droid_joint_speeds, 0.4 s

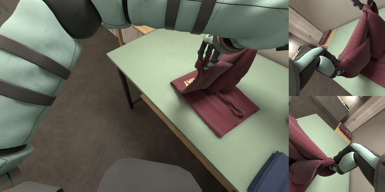R joints 90 79 -57 88 125 -80 17, 599 -287 246, 0 0 -100, 80 60 0, 2, tips 13 22 104, 18 36 103, 4 37 105. L joints 122 18 -74 89 117 -126 151, 473 -118 226, 1 0 -100, -97 -23 -1, 0, tips 14 -24 104, 17 -36 103, 4 -36 104. Torso joints 176. Base. Camera 181 10 477, 52 11 -85, 15 -99 -4

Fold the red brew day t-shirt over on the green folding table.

[0.03, 0.03, -0.02, 0.27, -0.10, 0.05, 0.26, 1.00, 0.000, 0.000, 0.000, 0.000, 0.000, 0.000, 0.000, 0.000, 0.000, -0.12, 0.19, -0.01, 0.40, -0.08, 0.07, 0.03, 1.00, 0.000, 0.000, 0.000, 0.000, 0.000, 0.000, 0.000, 0.000, 0.000, 0.000, 0.000, 0.000, 0.000]
